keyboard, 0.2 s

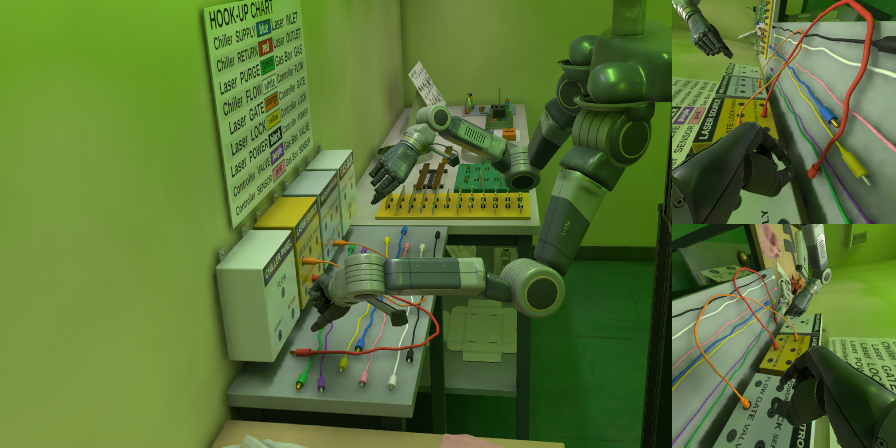R 57 531 1630, -67 73 13, -20 -1 -98, 10, tips 15 29 124, 15 65 125, 7 43 74, -10 40 66, -22 39 60. L -87 655 1246, -64 75 18, -21 5 -98, 0, tips 15 -39 123, 17 -55 125, 6 -43 72, -10 -40 63, -21 -40 57. Base. Camera 730, -3 34 94, 100 8 0

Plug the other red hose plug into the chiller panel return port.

R> d5 r14 w28 j1 x1 L> a15 f13 w4
